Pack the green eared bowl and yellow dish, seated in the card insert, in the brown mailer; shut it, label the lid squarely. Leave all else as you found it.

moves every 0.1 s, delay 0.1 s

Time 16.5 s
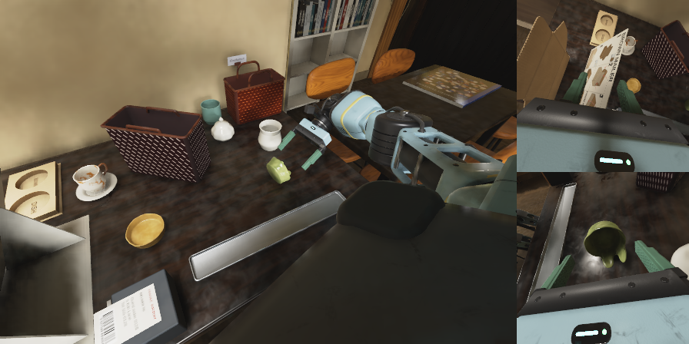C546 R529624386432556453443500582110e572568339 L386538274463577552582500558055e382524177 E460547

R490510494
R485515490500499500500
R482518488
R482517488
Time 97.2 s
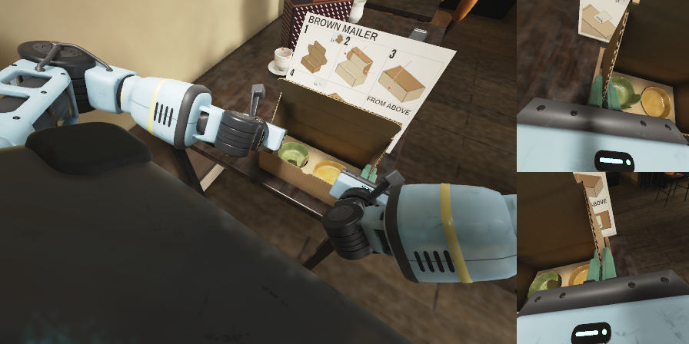C556 R568608323553534578582502443002e589536256 L515609358541563566585498448012e418557336 E535557

hold
L499499500
L496494494
L491487487500500500540
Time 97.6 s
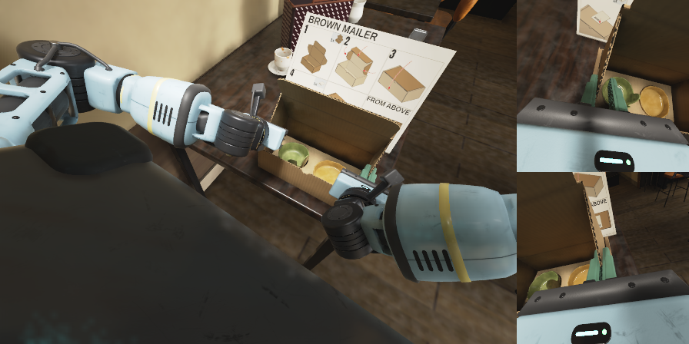C556 R568608323553534578582502443002e589536256 L515608358542563565585498447020e417556336 E535557

L486477478500501501540e488488498
L483468472501502502540e487484498
L489468480502505505540e491482500
L498474492504510510529
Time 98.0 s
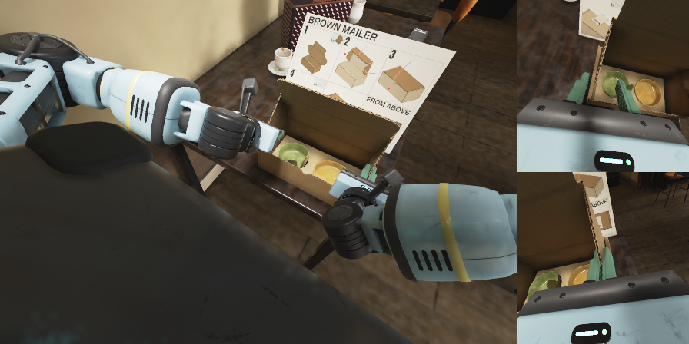C556 R568608324553534578582502443002e589536257 L510599349542563565584500445056e413552335 E535557

L505477500505512513500
L507477501504513513500
L506477501504513513500
L505478501505513513500
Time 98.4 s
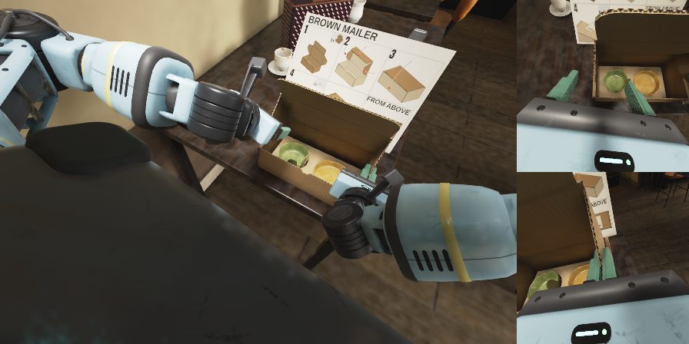C556 R568608324553534578582502443002e589536256 L511588347542566562572517433085e414545336 E535557

L506478501505513513500
L506477501504513513500
L506477502504513512500
L506478502504513512500e508481501
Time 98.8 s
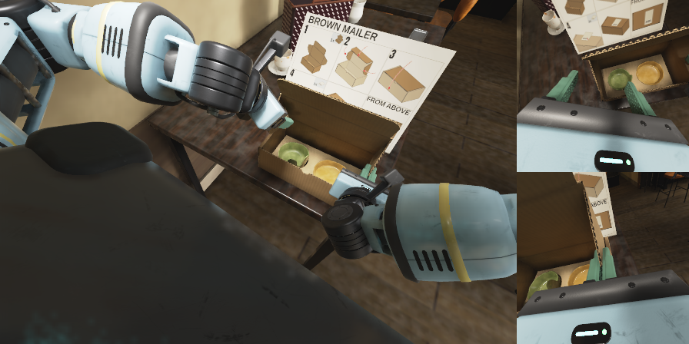C556 R568608324553534578582502443002e589536257 L513578347541570558552534422085e416538337 E535557

L506478501504513513500e508480502
L507478501505513513500e510482502
L509479501504513512500e511485501
L513480500504514511500e514483501
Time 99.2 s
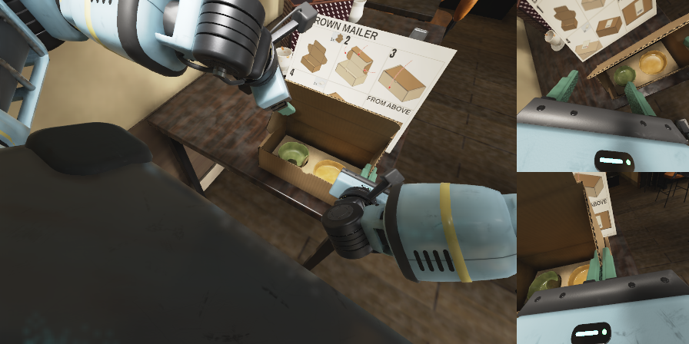C556 R568608324553534578582502443002e589536257 L516567348539574555525549417085e421528338 E535557

L517483499503515510500
L521484499502516509500
L526487498501517508500
L531490497501517506500
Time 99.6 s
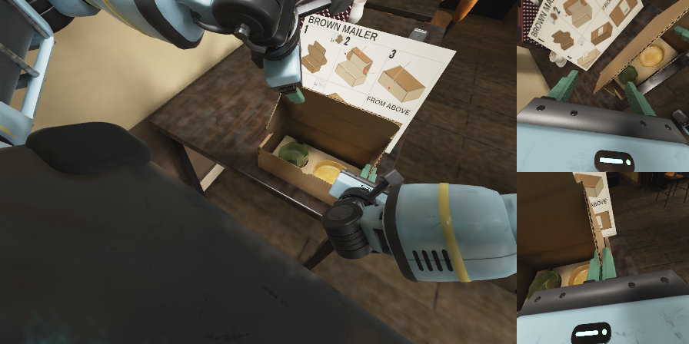C556 R568608324553534578582502443002e589536257 L524560347539578549498554416085e429523339 E535557

L536492495500518505500
L538494495499518505500
L539495495499518504500
L539496495499518503500
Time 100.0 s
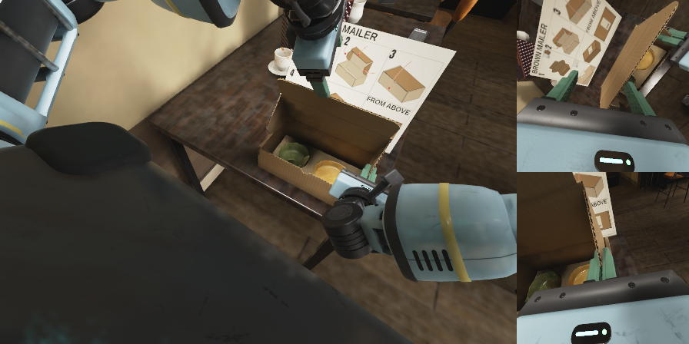C556 R568608324553534578582502443002e589536257 L540556345545581537471553420085e442521339 E535557

L534504497499515503500
L527515499499512503500
L516520501499507501500e513506500
L507518502e504507501
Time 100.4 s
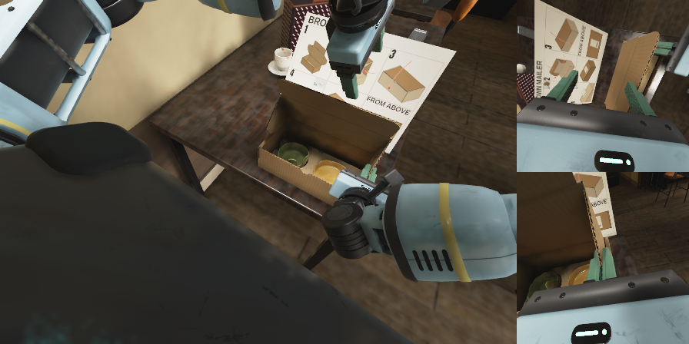C556 R568608324553534578582502443002e589536257 L553558344548584527454550427085e450523339 E535557

L501511502e499505501
L499504501500500500500e499503501
hold
L500500500
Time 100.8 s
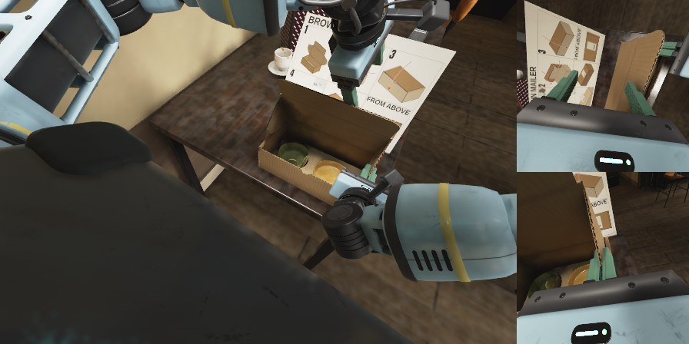C556 R568609324553534578582502443002e589537257 L555564345548584526452550428085e452526340 E535557

hold
hold
L496504494
L492510488
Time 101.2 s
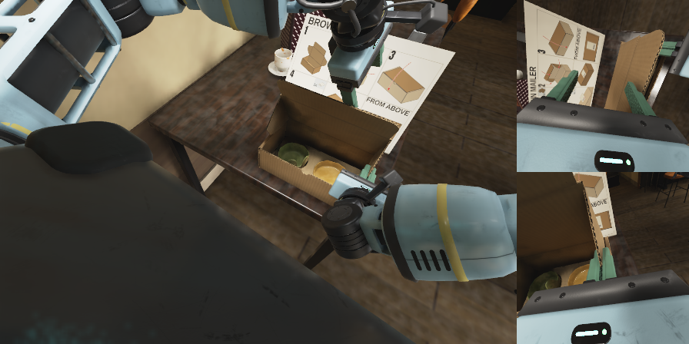C556 R568609324553534578582502443002e589537257 L555564345548584526452550428085e451526340 E535557

L489520484497500502500
L488529482493500505500
L490539485489500508500
L494544491487500509500
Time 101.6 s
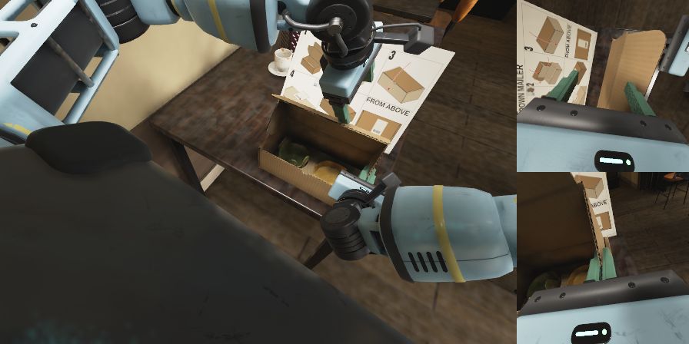C556 R568609324553532578582501443002e588538257 L551571339546586522451546425084e450529341 E535557

R502499501 L498544498487500509500e512516500
L502542503489501508476
L505538507491501506500
L506533510493500505500
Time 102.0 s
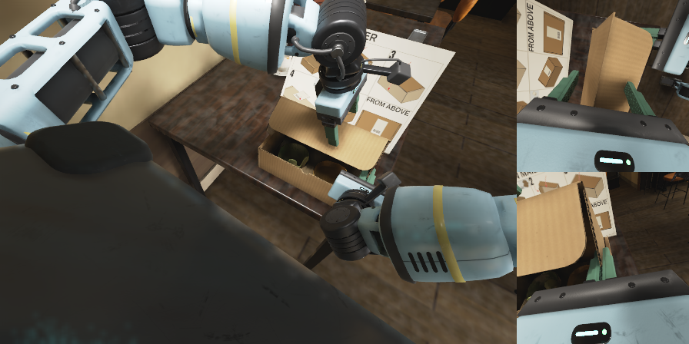C556 R569609324553533578583501444002e589537257 L551589339535594505446524419069e455538340 E535557

L504522507495499504500
L501511502497500502500
L499505499
L499502500500500500500
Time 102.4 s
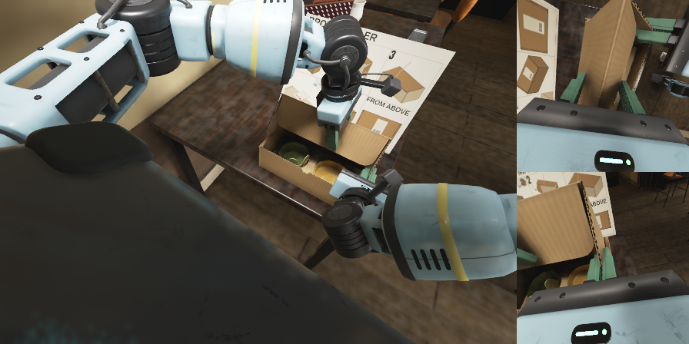C556 R569609324553534577582501443002e589537257 L552597341530595498446515418061e458541340 E535557

L500502500500500500497
L500502500500500500509
hold
hold
